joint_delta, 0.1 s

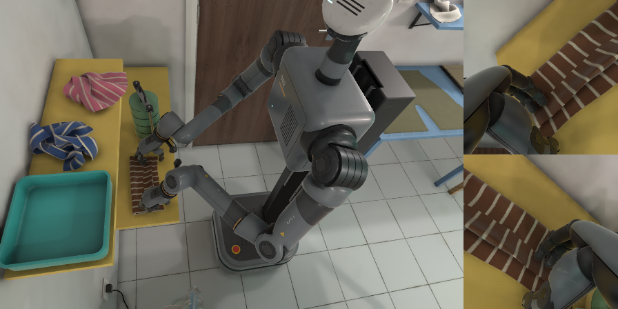R joints 9 27 -38 99 5 -65 45, 527 -151 21, -11 0 -99, 99 1 -11, 47, tips 17 15 124, 26 78 124, 6 78 125, -13 40 67. L joints 18 22 -53 94 1 -71 61, 514 45 21, -12 0 -99, -99 0 12, 47, tips 17 -15 124, 26 -79 125, 6 -79 124, -13 -41 66. Torso joints 718. Base. Camera 456 503 1026, -21 -53 -82, -97 18 14

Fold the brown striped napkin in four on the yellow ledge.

R505507497505510493503500t500500500i500499500m500500500r500500500 L504500503504507491496499t500500500i500501500m500499500r500500500 B500500500
